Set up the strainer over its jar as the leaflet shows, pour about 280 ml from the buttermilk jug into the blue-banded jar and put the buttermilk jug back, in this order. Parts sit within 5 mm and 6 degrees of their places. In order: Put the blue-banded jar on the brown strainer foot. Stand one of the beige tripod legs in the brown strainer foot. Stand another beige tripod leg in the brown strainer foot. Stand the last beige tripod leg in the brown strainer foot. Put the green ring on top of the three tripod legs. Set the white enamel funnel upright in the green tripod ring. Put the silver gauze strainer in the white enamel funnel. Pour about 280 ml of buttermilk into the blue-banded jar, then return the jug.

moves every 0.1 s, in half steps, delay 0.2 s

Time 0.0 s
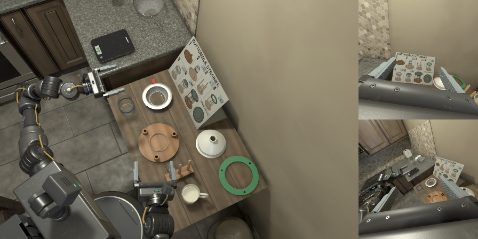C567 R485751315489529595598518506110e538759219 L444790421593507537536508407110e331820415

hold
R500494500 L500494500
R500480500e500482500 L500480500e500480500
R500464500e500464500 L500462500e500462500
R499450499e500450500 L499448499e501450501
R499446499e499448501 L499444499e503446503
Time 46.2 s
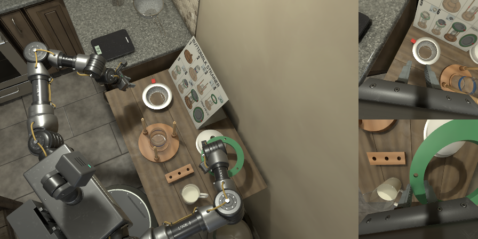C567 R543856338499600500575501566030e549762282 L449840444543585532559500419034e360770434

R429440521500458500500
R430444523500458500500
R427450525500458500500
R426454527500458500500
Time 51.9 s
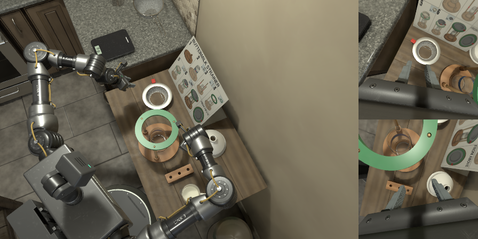C567 R521843365488596525563487577068e546763289 L449841444543585532559500419034e360770434

R552520508508538509500
R552520508510538507500
R554520510510538507505
R554522510508540509500
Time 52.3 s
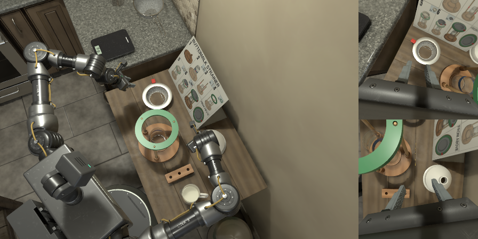C567 R530847367490594532579488560068e549768286 L449841444543585532559500419034e360770434

R554522510510540510500
R552524508508538509497
R552524511508538509500
R549526514508538509500
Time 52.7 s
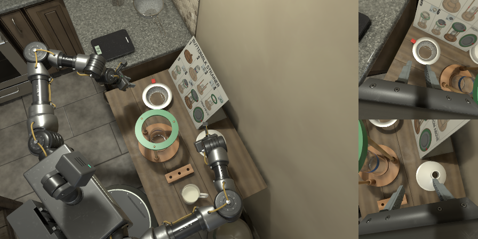C567 R541851369494591540593491535073e552774281 L449841444543585532559500419034e360770434

R545532515508538509500
R539536518508538509500
R529534516508532506500
R517526514507524504500
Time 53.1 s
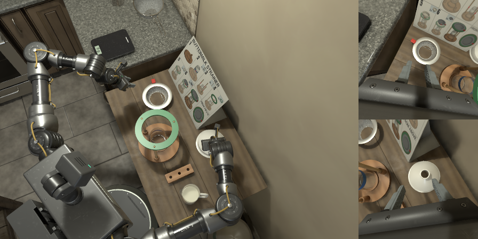C567 R551856372499589546599496510070e553781280 L449841444543585532559500419034e360770434

R507516510506516503500
hold
R500502503500502500500
R500500500
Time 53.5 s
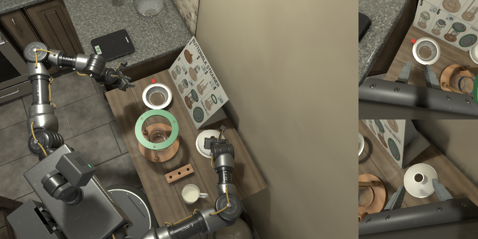C567 R555862374504587550600500491070e552787280 L449841444543585532559500419034e360770434

hold
R500502500
R501516510
R501532518
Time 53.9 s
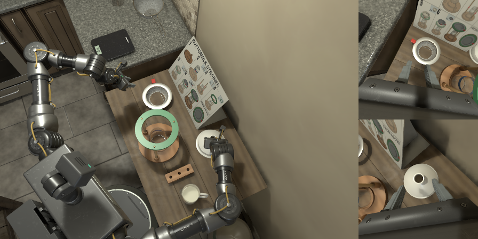C567 R555863375505587549600500490070e552787281 L449841444543585532559500419034e360770434

R502548526
R504554530
R502544526
R501530518
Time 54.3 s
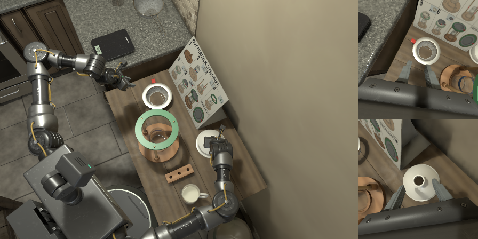C567 R555869379505587549600500490070e549792286 L449841444543585532559500419034e360770434

R501518510
R501516507
R501508504
R500504503
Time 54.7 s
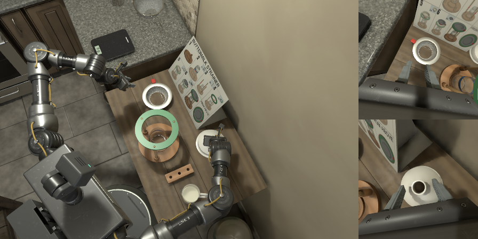C567 R555876382505587549600500490070e547796290 L449841444543585532559500419034e360770434

hold
R500500500500498500460
R500500500500498500460
R500500500500500500460
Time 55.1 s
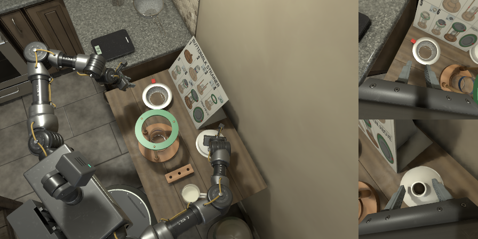C567 R556877383505587549600500490070e547796290 L449841444543585532559500419034e360770434

R500498500500500500460
R499498499500500500461
hold
hold
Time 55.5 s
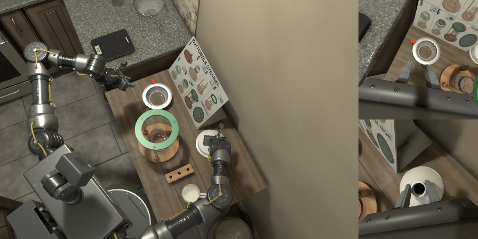C567 R556877383505587549600500491037e547796290 L449841444543585532559500419034e360770434

R500498500
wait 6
R499478499 L510490487496502496500
R499454499e507466493 L525480474487504490494
R500422500e510444490 L538468455481506483500
R500404497 L546460444478506477486
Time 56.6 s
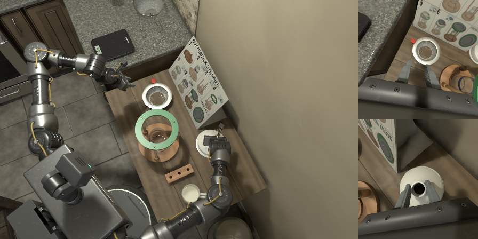C567 R555876383504587549600500491037e547795290 L449840443544585531559499419034e360770434

R501398499 L552456436475508474500
R501408499501500501500 L555454436474508475490
R503430500501502510500 L556454437472508474500
R508446500502502520500 L556452437474508473496
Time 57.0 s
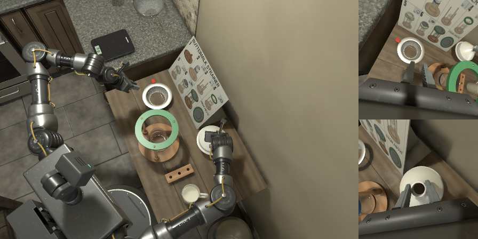C567 R556856382505587549600500491037e549781288 L459832431558580514553476419013e360769434

R513454499504504530500 L555452436474508473500
R511450500505504534500 L555450436474508473495
R506450500505504537500 L554452437472508474500
R501450501506504538500 L554450437472508474500e514508503
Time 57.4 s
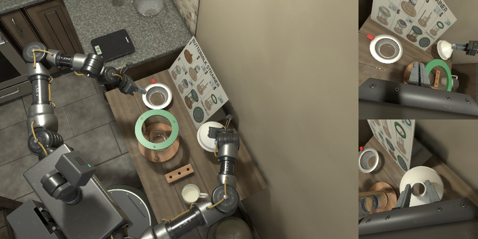C567 R557845383492586551598515489037e549778287 L471823419572569497542453423000e361771434

R497454503506506538500 L554452437474508473500e520508503
R496458504505506540500 L556454440475508474500
R494460503505504540500 L561464442475508474500
R491464503508504540500 L562472449475508474500
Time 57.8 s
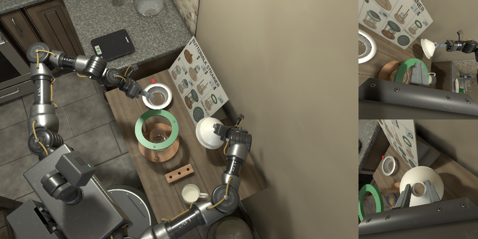C567 R557836383472579555590541487037e548776289 L482813407582554482528433431000e365773435

R489466503506506538500 L552488461479506478500
R486468503508506540500 L539496477486504486500
R483470502509504538500 L520502489493502493500
R482474501509504538500
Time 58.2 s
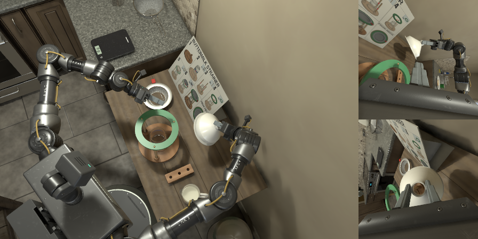C567 R556829384454566559575565486037e547777292 L493809397588537471514420442000e372779436

R479474501508504540500
R476476504508504540500
R473480504509504538500 L499500499
R470482504509506538500
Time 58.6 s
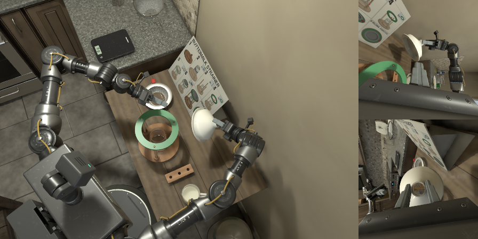C567 R552823384440548564554583488037e546781292 L495809397589535470512419443000e373780436

R467482504511506540500
R463484505511504540500
R460488505511504540500
R457488505512504538500
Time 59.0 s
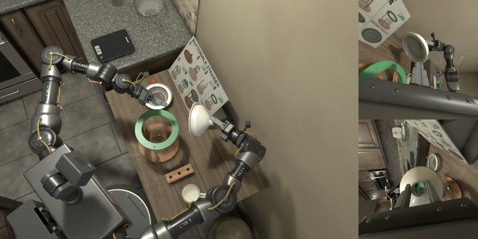C567 R546820385432527569530595492037e548792289 L495809397589535470512419443000e373780436

R453492506512504538500
R450494506512504538500
R447496509513504540500
R446496510513504540500
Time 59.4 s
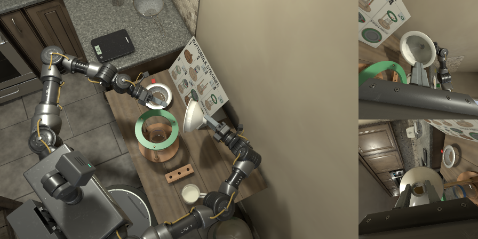C567 R537818387430504572504600499037e546810284 L495809397589535470512419443000e373780436

R443498510512504538500
R447500509511504534500
R459502506509504527500
R472500505507502519500
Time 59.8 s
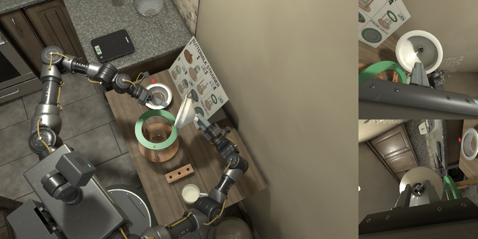C567 R526818389435480573478597507037e536830282 L495809397589535470512419443000e373780436

R486500503504502510500
hold
R499500499501500501500
hold
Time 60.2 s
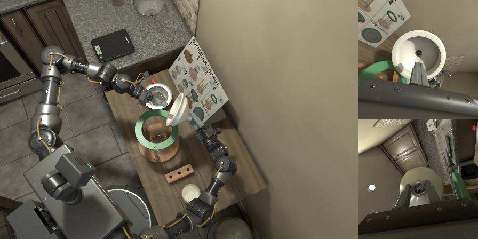C567 R522819390439471574468594511037e532837282 L495809397589535470512419443000e373780436

hold
L517506492
L540514484499500499500
L564522474
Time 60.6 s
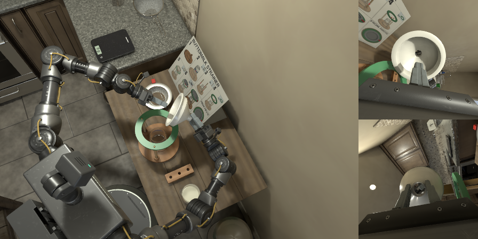C567 R521818390439470573468594511037e532836282 L496809396589535470512419443000e374780436

L578528472499502499500e585518496
L580528471e585518493
L570528475e577516490
R497498500 L550520480
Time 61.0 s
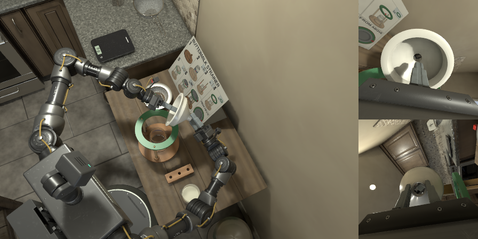C567 R522819390439470573468594511037e532836282 L510814391589534468511418444000e389784436

L531510486501498499500
L519506493
L517506495
L517506492
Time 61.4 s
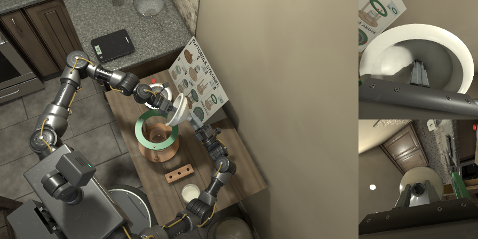C567 R522819390439470573468594511037e532837282 L518817388589533469511418443000e397786434

L519506493
L517506495
L514504495500500500519
hold
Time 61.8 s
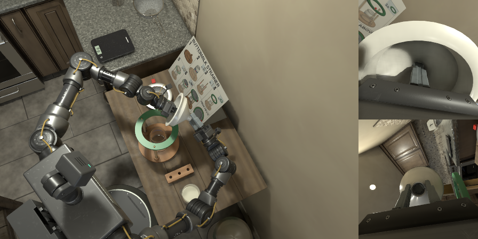C567 R521819390439470573468594511037e532837282 L522819387589533469511418443000e402787433

hold
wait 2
L501498499
hold
hold
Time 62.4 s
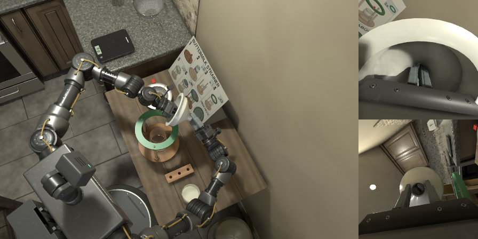C567 R522818390439470573468594511037e532837282 L522819387589534469511418443006e403787433

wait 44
R497500500500500500533
hold
hold
hold
R501500499
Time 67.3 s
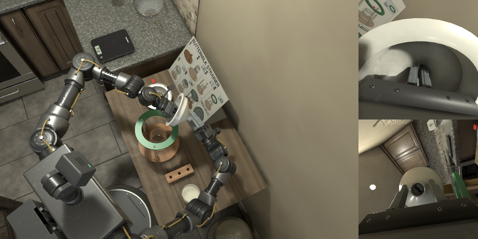C567 R521818390439470573468594511069e531837282 L523819387589533469511418443006e403788433

R512496486
R523488469
R535486458497500497500e518496472 L494502497503500506500
R533488457496502493500 L486506494505500514500
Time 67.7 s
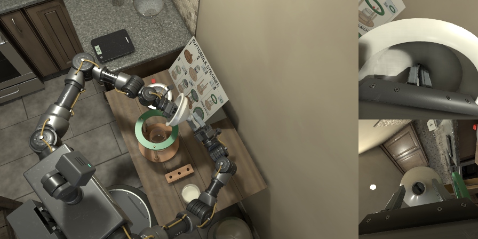C567 R524818387439470573468594511070e533837280 L523819387589533469511418443006e403788433

R532494461490504484500 L476512490508500526500
R526500467484506474500 L465518487511500534500
R526504469479506467500 L458518485513500537500
R526510469478508466500 L456518486515500538500
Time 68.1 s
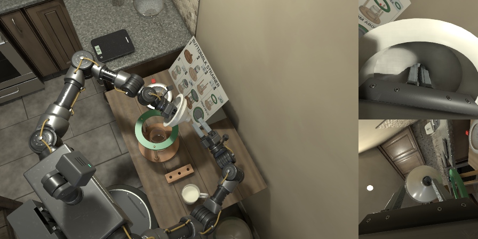C567 R530817380439481577477597505070e538835273 L518822385583547471522423440006e404781433

R528514468477508467500 L455516488513500540500e529424484
R529516469478508466500 L452516491515500541500
R530518468478508466500 L451514489515500541500
R530522468478508466500 L448514489515500541500
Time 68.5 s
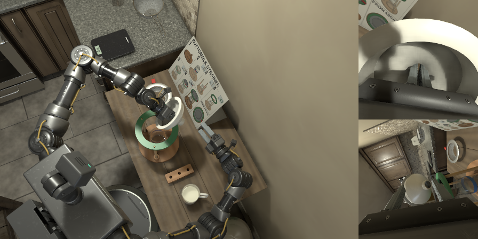C567 R535819374442508581501600491070e545828265 L510825383568570476541438433006e409767430

R530524468477508467500 L446510490515500541500
R529522469478508466500 L445510492515500541500
R529522469477508464500 L445508492515500541500
R530522468477508464500e525450471 L445510492515500541500
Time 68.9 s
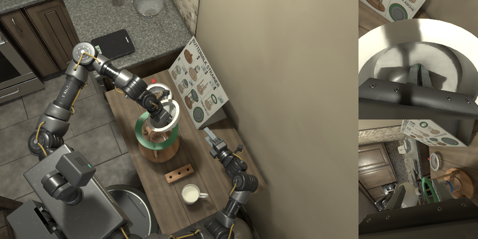C567 R542824367451533581523594476070e550821259 L499828381546587484555458428006e416755425

R532522467477508467500e525446471 L446514493513500540500
R532522467477508467500e523444472 L448522495513500540500
R532522467477508467500e520446478 L455530499513500540500
R532520467478508466500e519442479 L465532504512500538500
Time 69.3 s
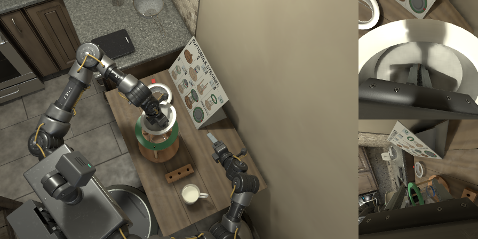C567 R547828362464552577540583462070e553813255 L490830380525597492563478426006e422749419

R533520465477508464500e514448483 L476538504509500530500
R533520465477508464500e512452489 L486544503505500517500
R532520467477508467500e510452493 L493562501503500509500
R532518467477508467500e510444493 L497578500
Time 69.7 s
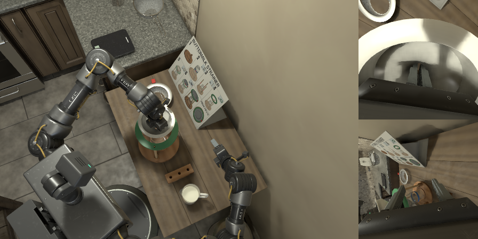C567 R555832354485572568557562446070e558801250 L483838380501600499566499425006e433749412

R533518465478508466500e509444497 L497580500
R533516465478508466500e507442499 L500562500
R533516462478508466500e504438504 L500548500
R533514462475508466500e504438513 L500542497
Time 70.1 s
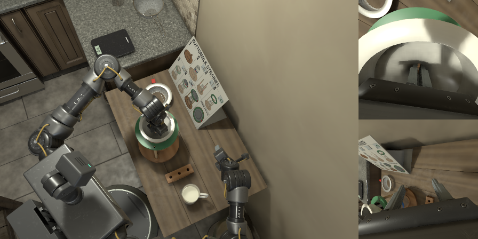C567 R561836348507582556565539435070e559790249 L483853381499600500566500425006e437759412

R532514464477508467500e500438520 L499536499e506514500
R532516467477508467500e500442523 L497532500e504518499
R529510472481508471500e497450525 L501520501e503512500
R520508478485506478500e495466521 L500516500e501518504
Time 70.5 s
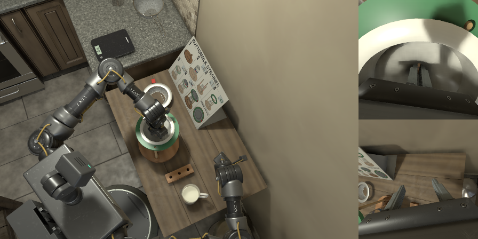C567 R568839340530586542567512427070e559778252 L483861381500600500566500425006e439763412

R510504485490504487500e497482514 Le501510501
R504502493e498492507 L497504500
hold
L500504500500500500495
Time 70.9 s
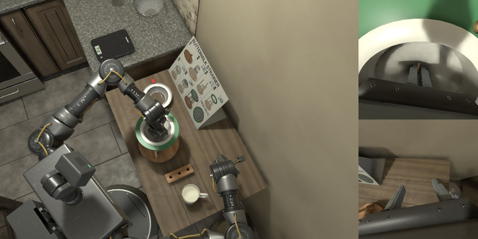C567 R571840337540585535566500425070e559773255 L483863381500600500566499425006e439765413

hold
hold
hold
hold
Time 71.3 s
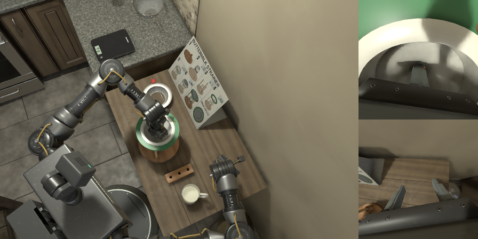C567 R571841337540585535566500425070e559773255 L483863381500600500566499425000e439766413

hold
L499480499
L500456500
L500422500
L500402500
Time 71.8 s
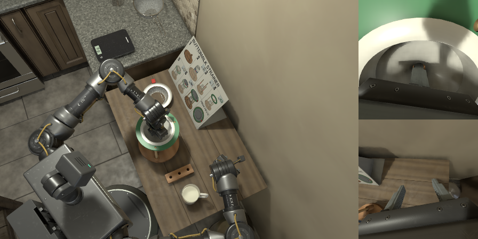C567 R571841337540585535566500425070e559773256 L483859381500600500566499425000e439763413

R499498499 L500392500
L497396500e478422485
L499414504501490501500e479426481
L498440510501480501507e481438483
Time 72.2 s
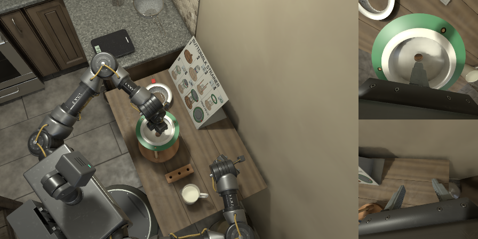C567 R571841337540585535566500425070e559773256 L483842380501600500566499425000e435753412

L495462524499470501500e477464497
L492474538499464501509
L489490549499460501500
L488500554500458500506
